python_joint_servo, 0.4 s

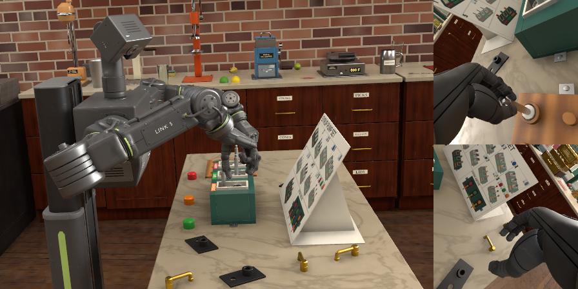R joints 67 96 -43 125 106 -71 1, 391 -331 1053, 0 0 -100, 85 52 0, 41, tips 13 12 105, 20 66 106, 5 66 105, -8 34 55, -18 32 50. L joints 66 94 -76 96 123 -57 -60, 420 457 883, 0 0 -100, -64 76 0, 5, tips 12 -30 104, 20 -47 106, 5 -47 105, -8 -34 51, -18 -33 46. Torso joints 647. Base. Camera 393 -1601 1448, -4 97 -25, 100 3 -5
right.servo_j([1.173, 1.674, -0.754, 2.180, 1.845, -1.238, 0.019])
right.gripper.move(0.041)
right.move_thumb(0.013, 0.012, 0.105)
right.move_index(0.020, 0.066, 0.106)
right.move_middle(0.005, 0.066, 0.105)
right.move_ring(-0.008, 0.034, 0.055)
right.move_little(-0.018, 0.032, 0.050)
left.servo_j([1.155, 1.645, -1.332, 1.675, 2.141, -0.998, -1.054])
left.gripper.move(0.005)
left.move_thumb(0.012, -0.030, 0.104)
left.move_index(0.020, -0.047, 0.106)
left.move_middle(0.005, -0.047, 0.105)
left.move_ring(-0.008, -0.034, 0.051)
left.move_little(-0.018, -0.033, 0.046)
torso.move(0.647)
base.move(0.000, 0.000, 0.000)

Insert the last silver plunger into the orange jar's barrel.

right.servo_j([1.173, 1.675, -0.755, 2.180, 1.846, -1.237, 0.018])
right.gripper.move(0.042)
right.move_thumb(0.013, 0.012, 0.104)
right.move_index(0.020, 0.067, 0.106)
right.move_little(-0.018, 0.032, 0.049)
left.servo_j([1.192, 1.661, -1.272, 1.691, 2.123, -1.079, -0.994])
left.gripper.move(0.000)
left.move_thumb(0.013, -0.036, 0.102)
left.move_index(0.019, -0.042, 0.104)
left.move_middle(0.005, -0.045, 0.104)
left.move_ring(-0.008, -0.035, 0.050)
left.move_little(-0.017, -0.034, 0.046)
